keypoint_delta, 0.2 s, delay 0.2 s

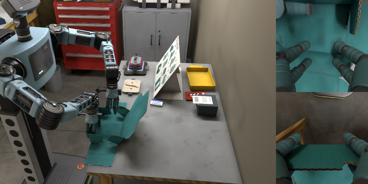R -250 1009 1067, -1 100 0, 11 0 99, 71, tips 19 -43 131, 19 44 131, -19 46 131, -19 -44 132. L -147 927 1149, -2 98 -19, 10 20 98, 40, tips 18 28 131, 19 -28 131, -19 -28 131, -19 28 131. Base. Camera 1826, 0 58 82, 100 1 0

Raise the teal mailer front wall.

R510508497472499510473498501t500500501i500500500m500496500r500499501 L517501581487474376489411397t500500500i500500500m500500500r500500500 B500500500
